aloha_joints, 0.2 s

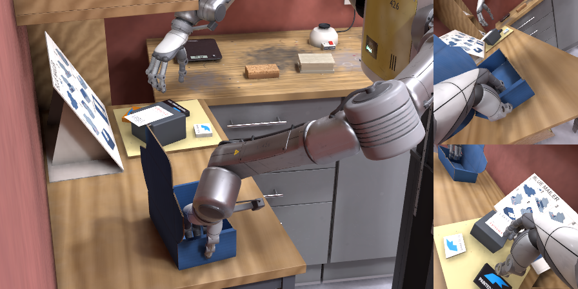R joints 24 94 -46 119 78 -31 7, 536 -454 138, -1 0 -100, 86 52 -1, 65, tips 12 10 134, 25 92 135, 7 92 135, -12 92 131. L joints 72 58 -95 95 120 -33 -57, 610 206 36, 1 0 -100, -8 100 0, 4, tips 17 -42 133, 25 -61 134, 7 -61 134, -11 -61 131. Torso joints 862. Base. Camera 896 1332 911, -23 -85 -47, -96 27 -1
[1.257, 1.013, -1.657, 1.665, 2.099, -0.577, -1.003, 0.03, 0.017, -0.042, 0.133, 0.025, -0.061, 0.134, 0.007, -0.061, 0.134, -0.011, -0.061, 0.131, 0.422, 1.633, -0.811, 2.071, 1.370, -0.538, 0.116, 0.63, 0.012, 0.010, 0.134, 0.025, 0.092, 0.135, 0.007, 0.092, 0.135, -0.012, 0.092, 0.131, 0.862, 0.000, 0.000, 0.000]

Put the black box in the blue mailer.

[1.250, 1.006, -1.658, 1.656, 2.099, -0.576, -1.006, 0.00, 0.010, -0.071, 0.119, 0.022, -0.046, 0.128, 0.006, -0.054, 0.131, -0.011, -0.057, 0.129, 0.336, 1.692, -0.807, 2.023, 1.336, -0.438, 0.208, 0.69, 0.011, 0.006, 0.134, 0.025, 0.094, 0.135, 0.007, 0.096, 0.135, -0.012, 0.096, 0.131, 0.862, 0.000, 0.000, 0.000]
